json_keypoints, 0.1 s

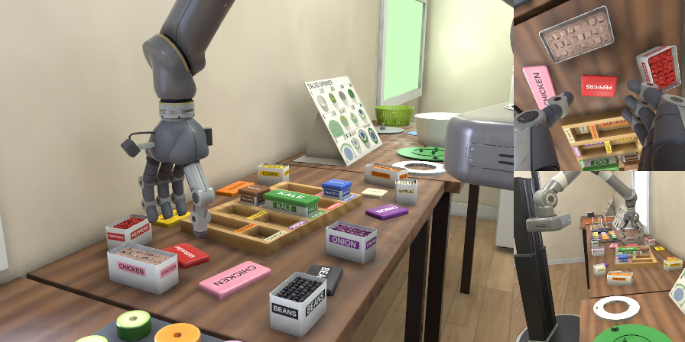R 570 272 941, 2 -1 -100, 99 -14 2, 91, tips 0 -58 176, 30 56 178, 0 56 178, -30 56 178. Base. Camera -97 770 1220, 67 -70 -24, -72 -69 -2
{"arm": {"points": [567.5, 273.2, 1060.7, 515.0, 280.0, 939.6, 624.8, 264.7, 941.9], "thumb": [0.0, -58.2, 175.7], "index": [30.3, 56.0, 177.8], "middle": [0.0, 56.1, 177.9], "ring": [-30.3, 55.6, 178.3]}, "base": [0.0, 0.0, 0.000]}

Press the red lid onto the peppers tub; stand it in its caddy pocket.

{"arm": {"points": [567.5, 272.8, 1055.2, 514.5, 280.1, 934.1, 625.1, 264.3, 936.4], "thumb": [0.0, -58.7, 175.7], "index": [30.3, 56.4, 177.7], "middle": [0.0, 56.4, 177.9], "ring": [-30.3, 56.0, 178.3]}}
